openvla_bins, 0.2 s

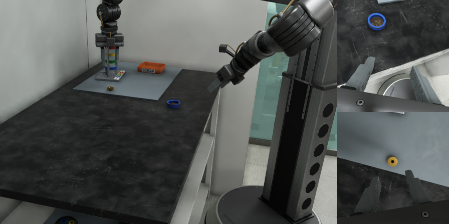R -246 -208 1562, -4 92 40, 96 -7 26, 43. L 182 -96 1391, -49 50 71, 70 -26 67, 62. Base. Camera 1348, 4 -92 -39

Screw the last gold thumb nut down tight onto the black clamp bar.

126 159 139 130 65 100 100 128 128 128 128 128 128 144 128 128 128
